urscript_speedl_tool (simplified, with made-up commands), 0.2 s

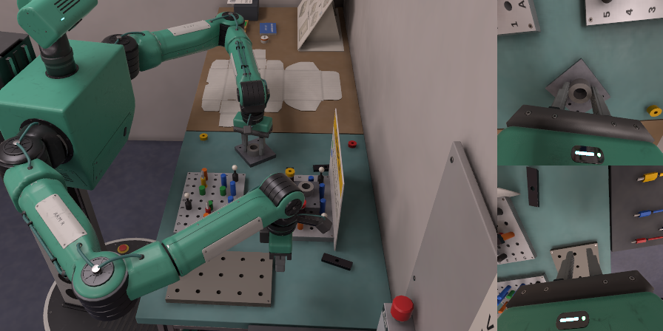R 45 912 707, 0 100 0, -7 0 -100, 25. L -14 997 1210, 0 100 0, -94 0 33, 41. Camera 1886, -2 66 75, 100 3 0

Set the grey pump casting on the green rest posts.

right: speedl(in_tool([0.000, -0.001, 0.000, 0.00, 0.00, 0.00]), a=5)
right: rq_move(196)
left: speedl(in_tool([-0.001, -0.004, 0.000, 0.00, 0.00, 0.00]), a=5)
left: rq_move(182)
